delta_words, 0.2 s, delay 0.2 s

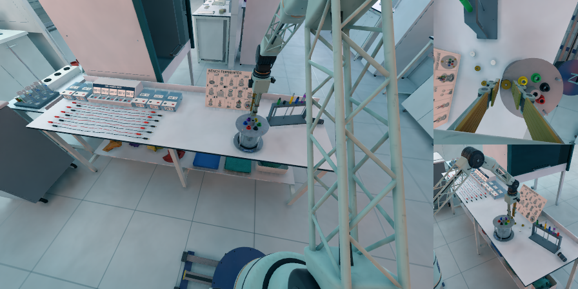R 237 654 816, 0 100 0, -1 0 -100, 38. Base. Camera 865, 0 78 63, 100 0 0

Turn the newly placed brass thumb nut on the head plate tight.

R right 0 ccw 39 B500500500
